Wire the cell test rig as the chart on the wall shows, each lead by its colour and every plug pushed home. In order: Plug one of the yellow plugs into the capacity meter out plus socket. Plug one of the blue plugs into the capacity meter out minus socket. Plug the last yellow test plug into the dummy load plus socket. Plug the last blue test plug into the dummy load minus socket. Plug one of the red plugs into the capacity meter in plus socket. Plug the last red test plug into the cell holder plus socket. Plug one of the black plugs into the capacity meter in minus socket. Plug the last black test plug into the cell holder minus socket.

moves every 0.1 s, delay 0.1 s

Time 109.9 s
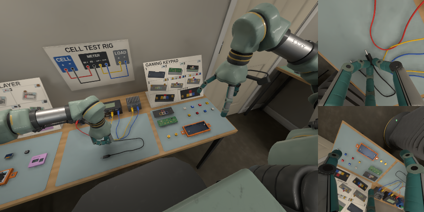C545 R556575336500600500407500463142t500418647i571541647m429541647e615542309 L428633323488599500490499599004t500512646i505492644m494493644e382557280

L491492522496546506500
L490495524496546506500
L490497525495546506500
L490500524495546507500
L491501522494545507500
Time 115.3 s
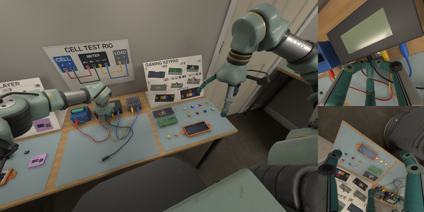C545 R555575336500600500407500463142t500418647i571541647m429541647e615542309 L414636365473594521590517539003t500511645i503492644m493493644e401553293

hold
hold
L499497498t500476485i478517479m524516480
L499497499t500488493i490510490m512509491
L500496497t500503499i507500500m496500500
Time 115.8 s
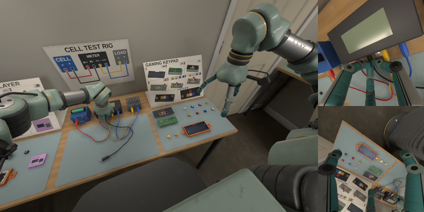C545 R556575336500600500407500463142t500418647i571541647m429541647e615541309 L414636364473594521591517539004t500511646i503492644m493493644e400553293

L500495496t500508501i513496502m490497503
L502492492t500508501i512497503
L502491490i509498503
L502492491i506500502
Lt500501500
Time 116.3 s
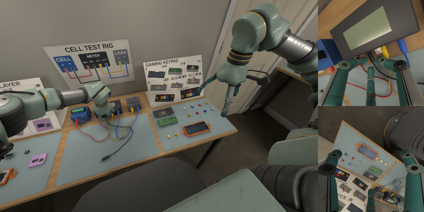C545 R556575336500600500407500463142t500418647i571541647m429541647e615542309 L414634363473594521590517539022t500520647i516490647m484490647e399552293

Lt500499500i501500500
Lt500499500
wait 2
L502492492500498499500t500501500i501499500m499499500
L505486484501494498500
L509482473502482494500
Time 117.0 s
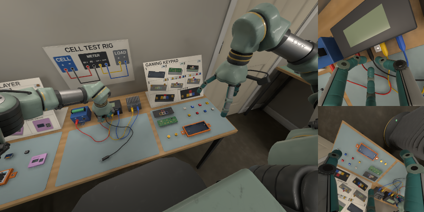C545 R556575336500600500407500463142t500418647i571541647m429541647e615542309 L415633361473594521590517540024t500520647i518490647m483490647e398550292

L513482463504469491500m499500500
L516484454505458488500
L519486446505453487500
L521490440504452487500
L522493437503451488500
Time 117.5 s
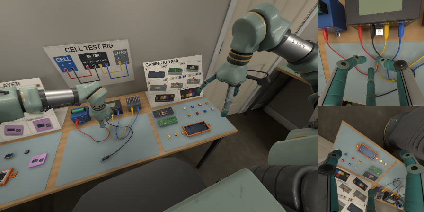C545 R555575336500600500407500463142t500418647i571541647m429541647e615542309 L420627346478596515565503576026t500521647i518489647m482490647e391546288

L523497436502451489500
L523499436502450490500
L522502439501450491500e484523487
L520505443501449492500e487527488
L518509449499449493500e489533489
